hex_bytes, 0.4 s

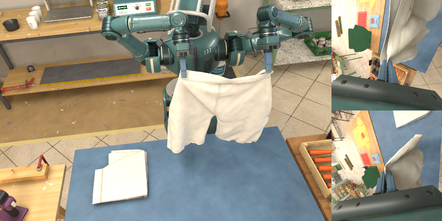R 28 699 873, 4 82 -58, -5 58 81, 4. L 362 702 891, 3 82 -57, -4 57 82, 3. Base. Camera 1289, -4 72 70, 100 6 0

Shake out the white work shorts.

802826835800800800F277FE81A832800800800F65800800800
